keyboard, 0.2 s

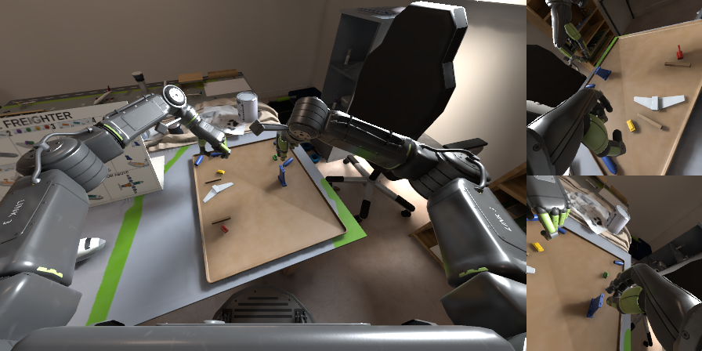R 63 388 416, 0 100 0, -11 0 99, 0, tips 15 41 125, 24 60 126, 6 51 126, -10 40 66, -22 39 59. L -169 442 463, 0 100 -1, -98 0 21, 23, tips 16 -20 106, 16 -73 108, 6 -44 74, -10 -40 66, -22 -39 60. Base. Head 0 49. Camera 534, 0 76 65, 100 0 0

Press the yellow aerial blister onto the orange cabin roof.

R> index 0 -4 0 L> f19
